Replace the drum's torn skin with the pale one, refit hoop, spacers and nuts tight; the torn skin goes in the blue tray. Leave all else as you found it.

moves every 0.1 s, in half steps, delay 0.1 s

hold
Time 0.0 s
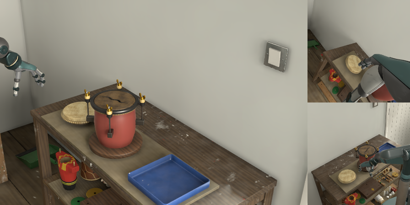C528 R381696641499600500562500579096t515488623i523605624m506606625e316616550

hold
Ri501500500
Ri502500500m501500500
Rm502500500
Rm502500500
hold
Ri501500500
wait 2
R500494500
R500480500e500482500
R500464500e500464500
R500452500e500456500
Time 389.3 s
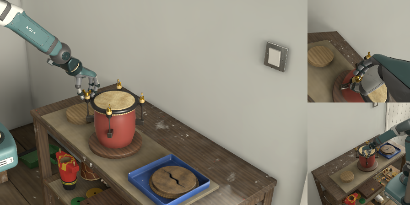C528 R439699637500600500571500571028t515524625i525566626m506567626e373592566

Rm500501500
hold
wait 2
R500480500t500489500i499511500m500511500
R500458500t500477500i499523500m500523500
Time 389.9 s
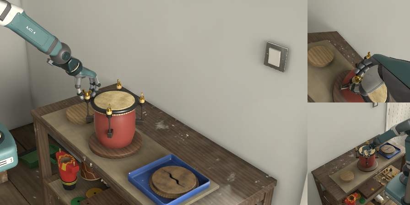C528 R439699637500600500571500571032t515523625i524570625m506570625e373592566

R500440496494492496500t500467499i500533499m500534500
R500436491486480494500t500473498i500526498
R503454483470458489500
R503476476458438483500m500505499
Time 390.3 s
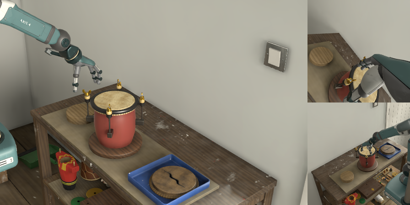C528 R440687636504600492563503578096t515491624i524604625m506604626e368591561

R505488475453428483500i500501500
R509488478454426485500
R511486481456422489500
R512486485457420490500
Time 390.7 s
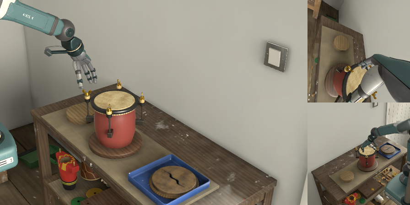C528 R442683630527591468516529594096t515488623i524606624m506606625e369591561

R514488488461420493500
R514488493466420495500
R513490498467418497500
R513492503469416500500
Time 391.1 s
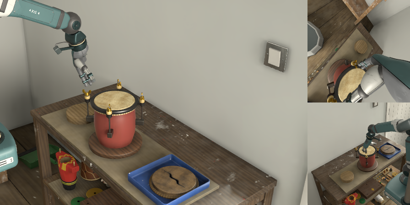C528 R445680628552579468464554576096t515488623i524606624m506606625e372591565

R512494505471414501500
R509494509475414504500
R504498512476414506500
R503500514479418508500
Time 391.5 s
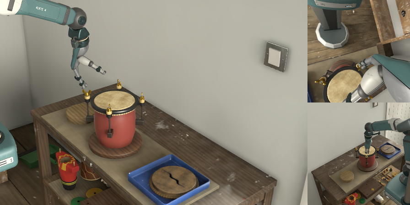C528 R447678630565576491429564527096t515488623i524606624m506606625e376592569

R500502513484428508500
R497502513488444508500
R497500508494468505500
hold
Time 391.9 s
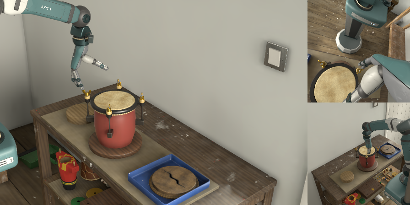C528 R447679634559580513422560483096t515488623i524606624m506606625e380594573

hold
hold
R499512498500502500500
R499524498500504500500
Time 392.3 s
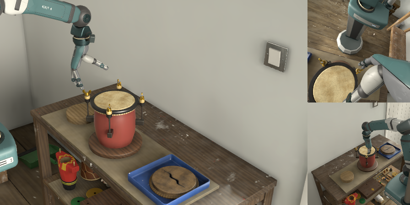C528 R447679634559580514422560482096t515488623i524606624m506606625e380594574

R499530498500504500500
R499528498500510500500
R496516497500546500500
R492504497500586500500
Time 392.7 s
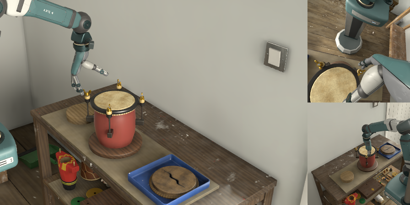C528 R447685633559580508421560489096t515488623i524606624m506606625e381594575

R487500496500606500500
R485500492502612499500
R483500493502612499500
R482500496500612500500
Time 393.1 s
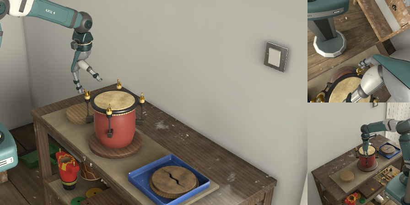C528 R443685630548580464436560548096t515488623i524606624m508606625e383595577

R482500500500612500500m498500500
R484502504500612500500
R484502508500612500500
R485500510500612500500m497500501
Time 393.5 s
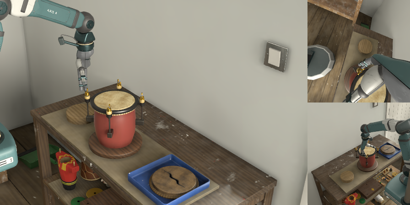C528 R437685630505580440493560579096t515488623i524606624m508607625e384595578

R488500513502612499500
R491500513502612499500
R494500514500614500500m498499500
R497502517500614500500
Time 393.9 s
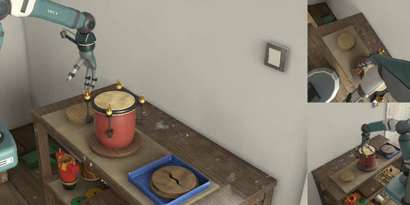C528 R433685633459580456555560559096t515488623i524606624m506607626e384595577

R500502518500612500500
R502500517500612500500
R506500512500612500500
R508500512500612500500
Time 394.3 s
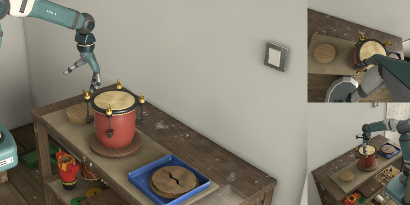C528 R433685639440580501580560499096t515488623i524606624m506607625e383595576

R512500510500612500500
R513500509500612500500
R514500506498614501500
R514500502498612501500
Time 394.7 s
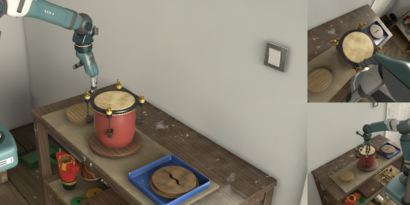C528 R437685643461580546553560440096t515488623i524606624m506607625e382594575

R515502499500612500500
R514500497500612500500
R512500494500612500500
R512500494500604500500
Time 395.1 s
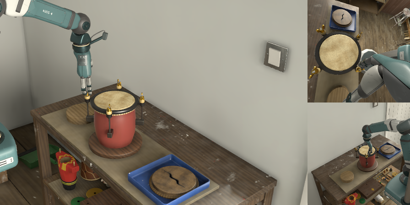C528 R442685643508580560490561421096t515488623i524606624m506606625e381594575

R507500496498566501500
R502500499498524501500
R500500500500504500500m498499500
R498500501
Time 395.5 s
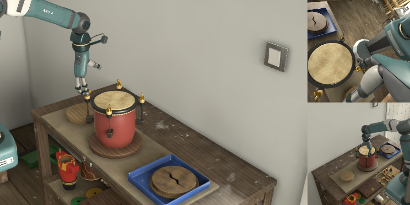C528 R444685642530580552460560431096t515488623i524606624m506607625e381594576

R496498502500494500500
R490486503500462500500
R482474505500428500500
R473476505500404500500
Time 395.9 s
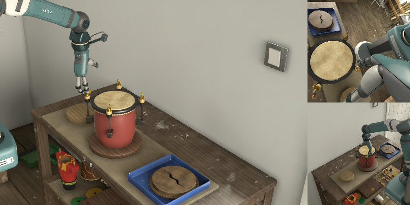C528 R442683643520580557474560425096t515488623i524606624m505606625e380594575

R471486506500392500500m501500500
R469494500500386500500m502500500
R468498494500386500500
R470500486500386500500
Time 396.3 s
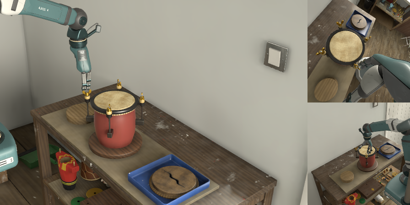C528 R434681643472580553537560429096t515488623i524606624m506606625e378593572

R475500481500386500500
R479500477500384500500
R484500472500384500500
R489500470500386500500
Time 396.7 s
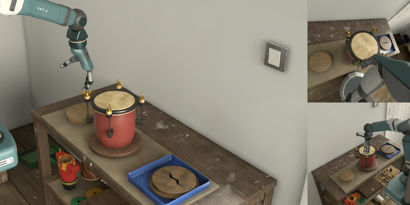C528 R428681639443580520575560474096t515488623i524606624m506606625e377593571

R496500466500386500500
R503500467500386500500
R510498468500386500500
R517500471500386500500
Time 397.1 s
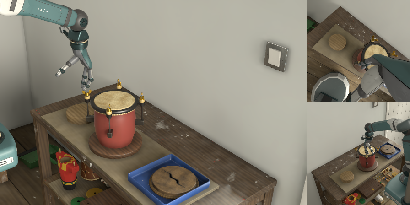C528 R428681629452580465565560547096t515488623i524606624m506606625e377593570

R523500475498386501500
R528500481498386501500
R531500486500384500500
R532500493500384500500
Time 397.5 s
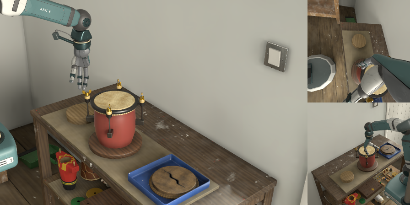C528 R435681623495580440507560580096t515488623i524606624m506606625e379593571

R533500499500386500500
R533500508500386500500
R530500514500386500500
R526500520500386500500
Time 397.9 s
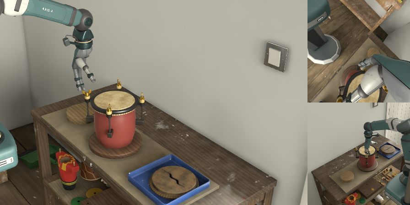C528 R443681624542580457444560557096t515488623i524606624m506606625e380593573

R522500525500386500500
R515504529500386500500
R509508531500386500500
R502518530500394500500
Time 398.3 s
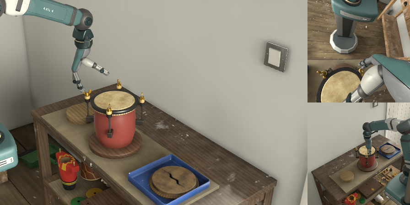C528 R448681631560580504420560495096t515488623i524606624m506606625e381594574

R498526526500410500500
R497520515500446500500
hold
hold
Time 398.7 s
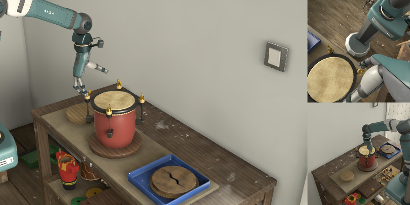C528 R448685637550580534434560455096t515488623i524606624m506606625e382594575

R500500500500500500500
hold
R500500500500508500500
R495500496500546500500
R492500493500586500500
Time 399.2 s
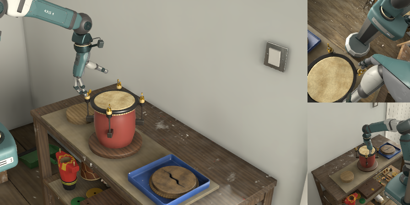C528 R448685637550580533433560456096t515488623i524606624m506606625e382594575

R490500489500604500500
R489500488500610500500
R486500487500612500500
R486500489500612500500m498501500
